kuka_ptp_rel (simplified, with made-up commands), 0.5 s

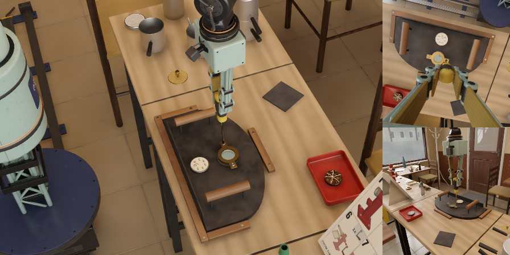R joints 39 34 103 0 43 137, 617 -469 212, 0 0 -100, -9 100 0, 31. Torso joints 162. Camera 283 -1513 1411, 15 63 -76, 95 -30 -6

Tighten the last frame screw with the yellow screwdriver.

PTP_REL {A1 0.01, A2 -0.29, A3 -0.15, A4 0.08, A5 0.35, A6 -33.78}
GRIP(20.3)
